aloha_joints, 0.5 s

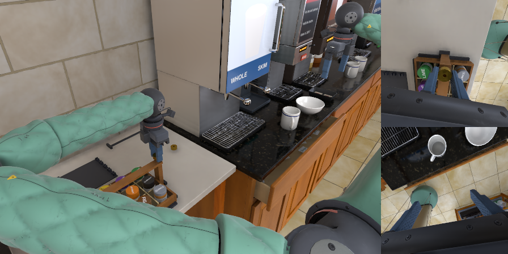R joints 149 88 -121 122 -73 112 -143, 509 -538 329, 0 0 -100, 0 -100 0, 110. L joints 109 48 -109 117 99 -80 158, 681 183 139, 0 0 -100, -100 -3 0, 28. Torso joints 680. Base. Camera 6 503 717, 70 -48 -53, -58 -82 -2
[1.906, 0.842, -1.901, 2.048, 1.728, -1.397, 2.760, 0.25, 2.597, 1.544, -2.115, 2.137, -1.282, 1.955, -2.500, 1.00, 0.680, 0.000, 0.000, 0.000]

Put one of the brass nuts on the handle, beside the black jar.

[1.896, 0.842, -1.904, 2.050, 1.718, -1.392, 2.762, 0.01, 2.596, 1.544, -2.116, 2.137, -1.282, 1.955, -2.500, 1.00, 0.680, 0.000, 0.000, 0.000]
